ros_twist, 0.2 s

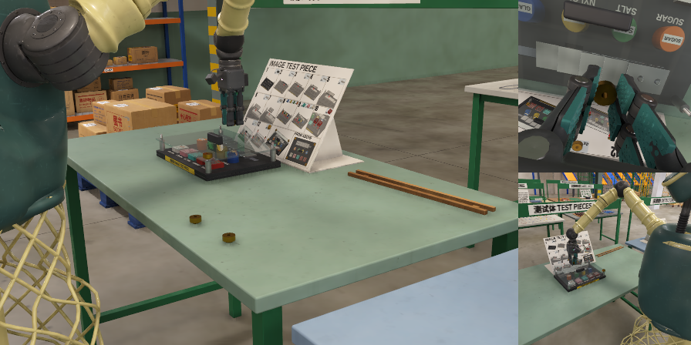R 732 -201 116, -1 -1 -100, 61 80 -1, 22. Base. Camera -847 -1113 466, 85 45 -27, 46 -89 -3

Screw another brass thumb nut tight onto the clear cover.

twist: {linear: {x: 0.178, y: 0.223, z: 0.019}, angular: {x: 0.02, y: 0.01, z: 1.33}}
gripper: {position: 0.000}
cmd_vel: {linear: {x: 0.000, y: 0.000}, angular: {z: 0.00}}
